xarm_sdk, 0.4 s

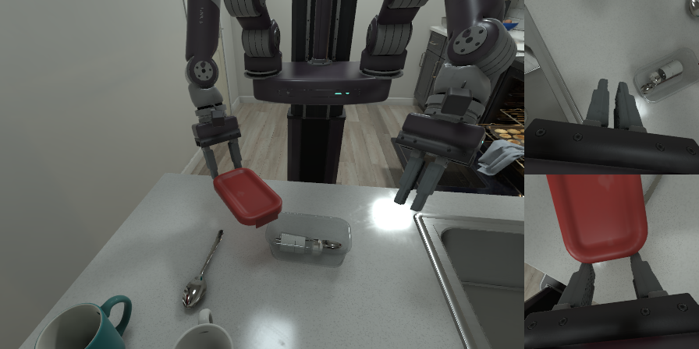R 488 -205 99, 25 20 -95, 65 -76 1, 49. L 640 142 176, 45 -29 -84, -59 -81 -3, 13. Camera 978 -11 450, -80 -18 -58, -18 98 -5
right.set_servo_cartesian([488.0, -205.1, 99.2, 179.3, -18.6, 40.7])
right.set_gripper_position(446)
left.set_servo_cartesian([639.8, 141.8, 176.1, -177.7, -32.5, -37.4])
left.set_gripper_position(120)

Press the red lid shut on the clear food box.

right.set_servo_cartesian([569.9, -138.2, 103.6, 176.5, -22.4, 68.1])
right.set_gripper_position(402)
left.set_servo_cartesian([639.1, 142.2, 176.4, -177.7, -32.6, -37.4])
